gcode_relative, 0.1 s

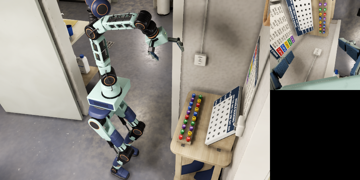R 455 5 1381, 35 37 -86, -88 -19 -44, 138. Base. Camera 748 -1003 2115, -34 65 -68, 92 38 -10

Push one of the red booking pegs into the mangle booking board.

G91 G1 X15.4 Y7.4 Z-2.2 A-1.4 B-4.1 C4.9 S138.0
